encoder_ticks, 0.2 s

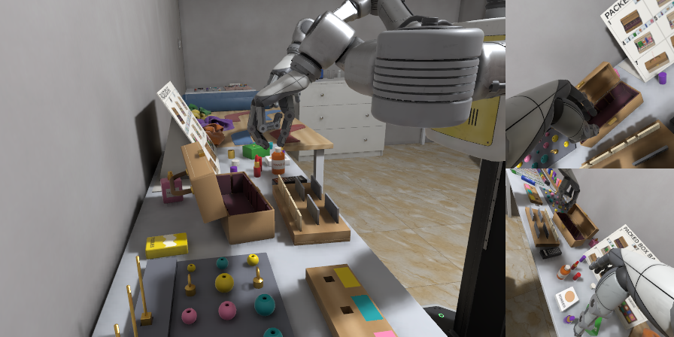R joints 30 128 -49 125 -37 29 136, 424 -393 203, 0 0 -100, 82 57 0, 104, tips 9 -10 133, 25 112 135, 7 113 135, -11 113 131. L joints 81 40 -68 131 54 -101 100, 552 2 174, 0 0 -100, -100 4 0, 16, tips 16 -34 135, 26 -67 135, 6 -66 135, -11 -43 72. Torso joints 626. Base. Camera 698 730 354, -13 -94 -31, -99 15 -3
2392,3503,1488,3466,1624,2383,3592,104,9,-10,133,25,112,135,7,113,135,-11,113,131,2971,2502,1270,3536,2660,903,3184,16,16,-34,135,26,-67,135,6,-66,135,-11,-43,72,626,0,0,2048

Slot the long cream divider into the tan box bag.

2392,3503,1488,3466,1623,2383,3592,104,9,-10,133,25,112,135,7,113,135,-11,113,131,2948,2499,1250,3557,2631,900,3202,17,16,-34,135,25,-66,135,6,-66,135,-11,-44,72,626,0,0,2048
